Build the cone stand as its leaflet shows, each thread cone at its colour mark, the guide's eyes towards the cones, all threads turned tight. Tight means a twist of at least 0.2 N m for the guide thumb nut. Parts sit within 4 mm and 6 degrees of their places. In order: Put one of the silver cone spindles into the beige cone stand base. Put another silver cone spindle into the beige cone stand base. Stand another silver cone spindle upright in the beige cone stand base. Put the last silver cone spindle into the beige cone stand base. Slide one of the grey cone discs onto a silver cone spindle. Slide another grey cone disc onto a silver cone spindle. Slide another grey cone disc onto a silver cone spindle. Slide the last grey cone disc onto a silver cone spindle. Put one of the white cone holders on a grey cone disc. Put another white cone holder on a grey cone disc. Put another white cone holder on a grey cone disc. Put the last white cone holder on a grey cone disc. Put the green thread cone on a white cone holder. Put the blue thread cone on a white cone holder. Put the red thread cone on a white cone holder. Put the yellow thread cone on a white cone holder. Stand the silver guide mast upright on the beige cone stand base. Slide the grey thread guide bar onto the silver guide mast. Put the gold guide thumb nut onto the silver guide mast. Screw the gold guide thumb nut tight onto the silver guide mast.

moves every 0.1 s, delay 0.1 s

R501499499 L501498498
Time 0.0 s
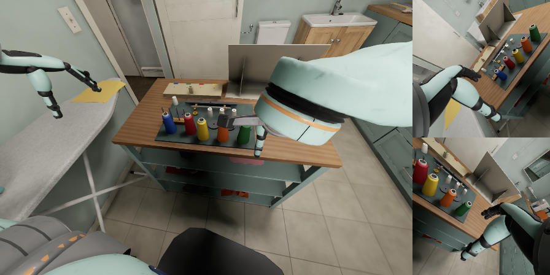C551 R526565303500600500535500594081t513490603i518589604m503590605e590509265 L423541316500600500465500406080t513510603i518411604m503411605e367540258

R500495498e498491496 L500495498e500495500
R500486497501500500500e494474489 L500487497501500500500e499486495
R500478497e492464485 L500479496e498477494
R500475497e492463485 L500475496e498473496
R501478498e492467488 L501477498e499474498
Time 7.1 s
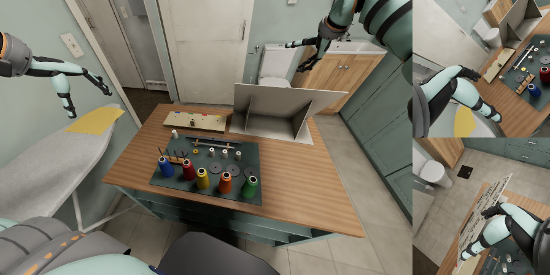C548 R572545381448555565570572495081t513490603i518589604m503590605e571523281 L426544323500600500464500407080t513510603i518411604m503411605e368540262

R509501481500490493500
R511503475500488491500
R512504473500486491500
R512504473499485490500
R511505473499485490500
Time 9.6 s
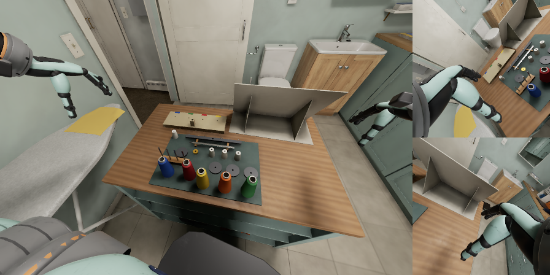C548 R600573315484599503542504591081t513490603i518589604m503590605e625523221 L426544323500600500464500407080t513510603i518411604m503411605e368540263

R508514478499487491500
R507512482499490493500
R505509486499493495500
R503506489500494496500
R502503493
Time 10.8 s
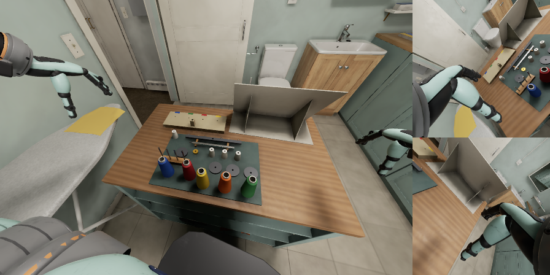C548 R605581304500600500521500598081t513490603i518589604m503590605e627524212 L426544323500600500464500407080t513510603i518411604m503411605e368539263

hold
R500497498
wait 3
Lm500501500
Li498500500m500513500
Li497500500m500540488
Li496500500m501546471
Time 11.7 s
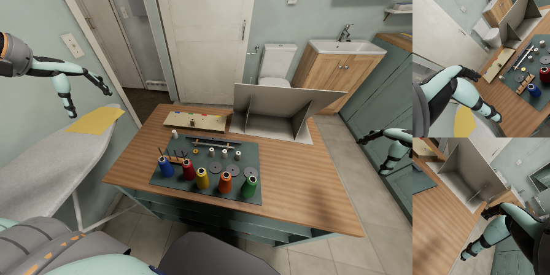C548 R605580304500600500521500598081t513490603i518589604m503590605e627524212 L426544323500600500464500407080t513510603i517411604m503420605e368539263

Li497500500m502534461
Lm502515470
Lm501504485
hold
hold
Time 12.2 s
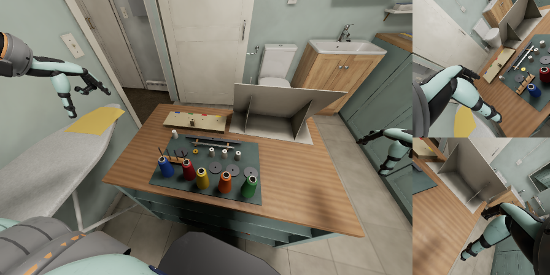C548 R605580304500600500521500598081t513490603i518589604m503590605e627524212 L426544323500600500464500407061t513510603i513411604m505463563e368539263

L500499499
L502500500500501500500
L505503501499502499500
L509506503499504499500e502502508
L513508504498505499500e502503511
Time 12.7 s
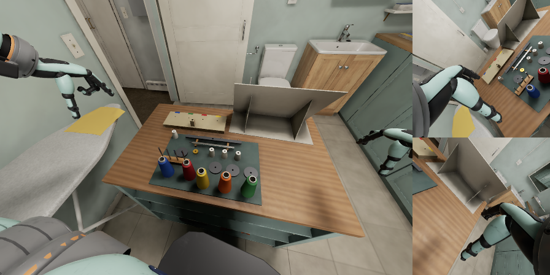C548 R605580304500600500521500598081t513490603i518589604m503590605e627524212 L428546325501600499461499408061t513510603i513411604m505463563e368540265

L517511505498506499500e503501512
L519514506498508499500e504502514
L522515506497509498500e505502516
L525517506497509498500e506500517
L526519505497510499500e506499517
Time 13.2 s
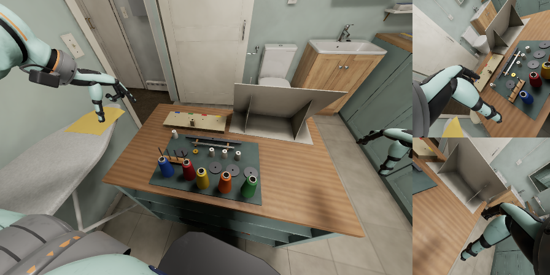C548 R605580303500600500521500598081t513490603i518589604m503590605e627524212 L440554328502600493448495415061t513511603i513411604m505463563e371540273

L526520505498510500500e508496518
L526521504498510500500e508495517
L525521503499510500500e509495517
L522521504499510500500e509494516
L518521504499509501500e507490512
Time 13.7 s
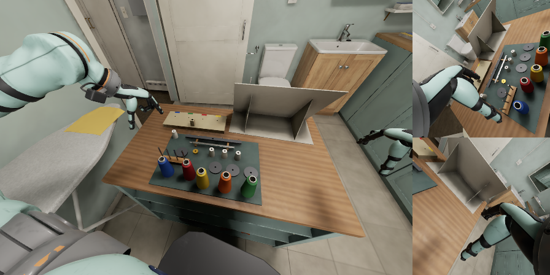C548 R605580303500600500521500598081t513490603i518589604m503590605e627524212 L453567331499599488432491427061t513511603i513411604m505463563e376536282

L513522504500507501500e508489510
L509521504501506501500e506488506
L504519505502505501500e506487504
L499518505502504501500e504487501
L495516505502502501500e503488499
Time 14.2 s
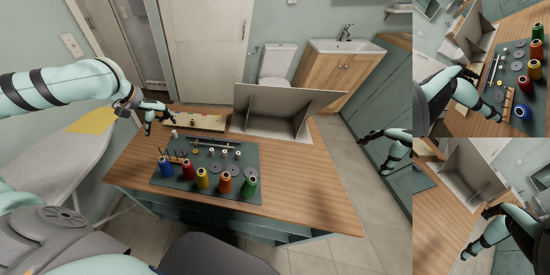C548 R605580303500600500521500598081t513490603i518589604m503590605e626524211 L457579335494599490425489435061t513511603i513411604m505463563e379529285

L491514505503501500500e502489496
L488513505503500500500
L486512505503499500500e501490493
L485510504503499499500e498494492
L485507503503498498500e497497491
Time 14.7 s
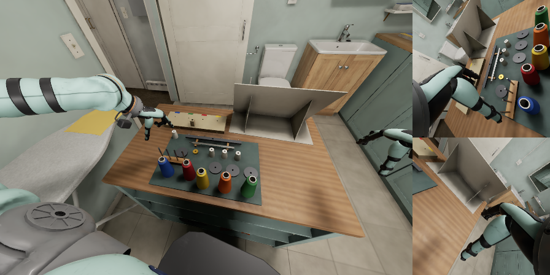C548 R605580303500600500521500598081t513490603i518589604m503590605e627524212 L451587338495600495425492434061t513511603i513411604m505463563e380523282

L485507502502498498500e497497491
L486507501502498499500e497498492
L488505501502498498500e497500493
L490504500502498498500e498500494
L492503499502498499500e498500495
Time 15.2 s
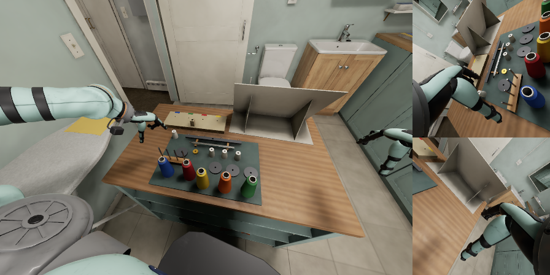C548 R605580303500600500521500598081t513490603i518589604m503590605e627524212 L444591340499600499428498431061t513511603i513411604m505463563e378521276

L494501499501499499500e498501497
L496500499
hold
hold
hold
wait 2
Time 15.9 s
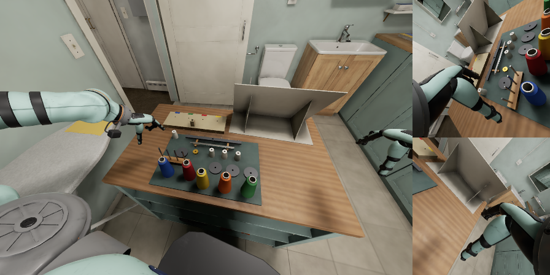C548 R605581303500600500521500598081t513490603i518589604m503590605e627524212 L442592340500600499428499430061t513511603i513411604m505463563e377522275

L500498498
L500497498
hold
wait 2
L500485499
L499476499t500498501i500502501
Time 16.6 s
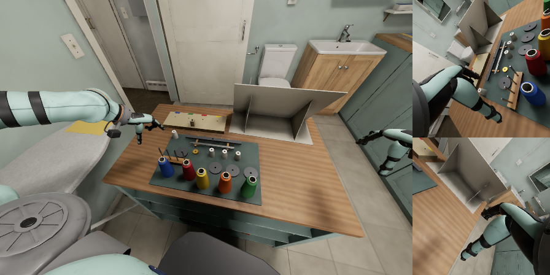C548 R605581303500600500521500598081t513490603i518589604m503590605e627524212 L442591339500600499428499430061t513511603i513411604m505463563e377521274

L499494499501500500500t500492501i500508501
L500519499501499499500t500488501i500511501
L500532500t500488500i500512500
L499534500t500491500
L499529499t500495499i500508500
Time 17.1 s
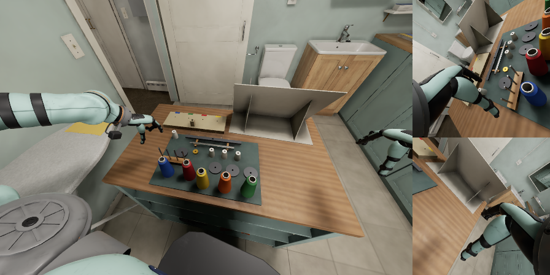C548 R605581304500600500521500598081t513490603i518589604m503590605e627524212 L442597340501600500429500430041t513498606i513425606m505463563e378523278

L500522498t500496499i500512500
L500514498t500491500i500512500
L500507499t500491500i500511500
L500502499t500491500i500508500
L500500499t500491500
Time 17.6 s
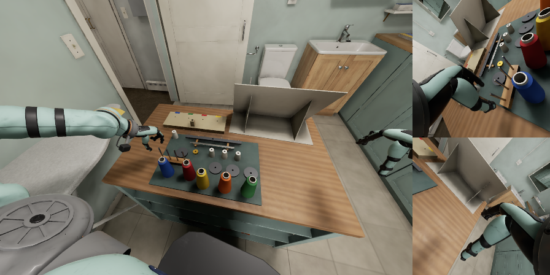C548 R605581303500600500521500598081t513490603i518589604m503590605e627524212 L442606340501600500429501430023t513487605i513440606m505463563e378526281

Lt500490500i500505500
Lt500496499i500506499m500500499
Lt501483495i502519494m500500498
Lt500496500i499500500m500501500
Lt500489497i501508497m500500499
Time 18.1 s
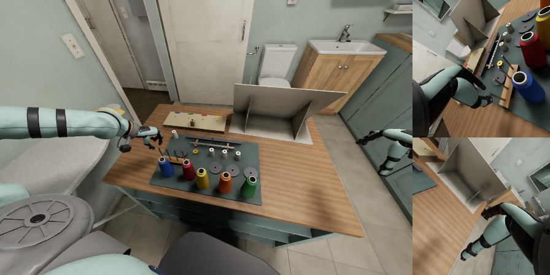C548 R605581303500600500521500598081t513490603i518589604m503590605e627524212 L442607340501600500429501430000t513472603i514456603m505463562e378526281

Lt499504502i498491503m500500501
L500500499
L499507500500500501500i499492502
L499514500
L500514500t500501500
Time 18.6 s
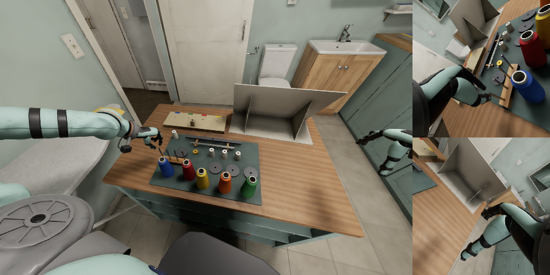C548 R605581304500600500521500598081t513490603i518589604m503590605e627524212 L442609340500600500429500430006t513474605i513447606m505463563e378527283

L500512500
L500506499
hold
hold
Lt500497500i500503500
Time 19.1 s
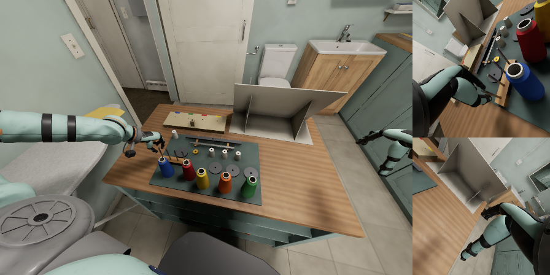C548 R605581303500600500521500598081t513490603i518589604m503590605e627524212 L442614340500600500429500430007t513475605i513447605m505463563e379529285

L500499499t500494500i500505500
Lt500498500i500502500
Lt501494498i501506498m500500498
Lt500498500i500502500m499500500
Lt500497499i500504499m500500499
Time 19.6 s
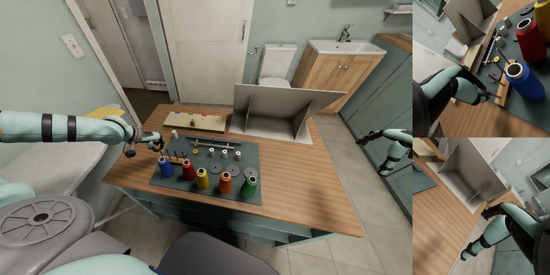C548 R605581303500600500521500598081t513490603i518589604m503590605e627524212 L442614340500600500429500430000t513469604i513452605m505463562e379529285

Lt500496499i501504499m500500498
Li501505499m500500497
Lt500496499
L500496499m500500497
L500485499t500495499
